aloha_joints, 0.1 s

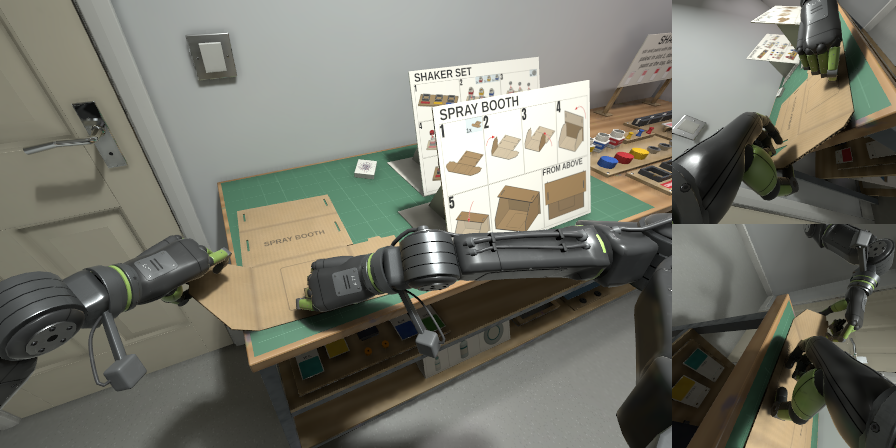R joints 78 60 -89 135 53 -41 -16, 404 -94 2, 58 3 -81, -2 100 2, 17, tips 15 24 106, 17 69 107, 6 44 74, -10 40 66, -21 39 60. L joints 38 45 -34 130 51 -62 -6, 457 98 48, 46 -12 -88, -43 84 -34, 18, tips 17 -23 107, 17 -70 108, 7 -43 75, -10 -40 66, -21 -39 59. Torso joints 304. Base. Head -16 41. Camera 100 -23 442, 73 -21 -65, -28 -96 0
[0.656, 0.777, -0.602, 2.262, 0.895, -1.088, -0.096, 0.19, 0.017, -0.023, 0.107, 0.017, -0.070, 0.108, 0.007, -0.043, 0.075, -0.010, -0.040, 0.066, -0.021, -0.039, 0.059, 1.354, 1.040, -1.560, 2.351, 0.933, -0.722, -0.279, 0.18, 0.015, 0.024, 0.106, 0.017, 0.069, 0.107, 0.006, 0.044, 0.074, -0.010, 0.040, 0.066, -0.021, 0.039, 0.060, 0.304, 0.000, 0.000, 0.000, -0.282, 0.714]

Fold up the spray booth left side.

[0.857, 0.669, -0.671, 2.192, 1.001, -1.247, -0.134, 0.19, 0.016, -0.024, 0.106, 0.016, -0.070, 0.107, 0.007, -0.043, 0.075, -0.010, -0.040, 0.066, -0.021, -0.039, 0.060, 1.329, 1.034, -1.577, 2.337, 0.908, -0.714, -0.280, 0.22, 0.020, 0.022, 0.109, 0.016, 0.071, 0.110, 0.006, 0.044, 0.075, -0.010, 0.040, 0.067, -0.021, 0.039, 0.059, 0.305, 0.000, 0.000, 0.000, -0.281, 0.714]
